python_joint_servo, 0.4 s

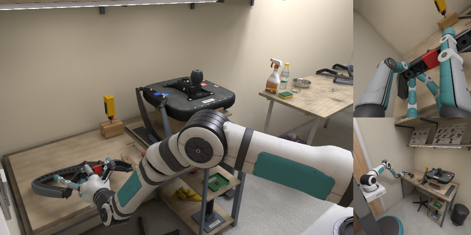R joints -31 75 72 -144 56 -16, 826 324 145, 99 3 -12, -12 4 -99, 22, tips 0 -21 145, 97 -32 142, 10 15 144, -10 15 144, -90 -29 145. Torso joints 738. Base. Camera 19 527 791, 71 -54 -46, -60 -80 2
arm.servo_j([-0.547, 1.316, 1.256, -2.509, 0.974, -0.282])
arm.gripper.move(0.022)
arm.move_thumb(0.000, -0.021, 0.145)
arm.move_index(0.097, -0.032, 0.142)
arm.move_middle(0.010, 0.015, 0.144)
arm.move_ring(-0.010, 0.015, 0.144)
arm.move_little(-0.090, -0.029, 0.145)
torso.move(0.738)
base.move(0.000, 0.000, 0.000)

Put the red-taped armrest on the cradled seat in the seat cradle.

arm.servo_j([-0.531, 1.010, 1.422, -2.202, 0.572, -0.578])
arm.gripper.move(0.007)
arm.move_thumb(0.000, 0.007, 0.126)
arm.move_index(0.099, -0.032, 0.140)
arm.move_middle(0.002, -0.006, 0.131)
arm.move_ring(-0.003, -0.005, 0.132)
arm.move_little(-0.089, -0.029, 0.145)
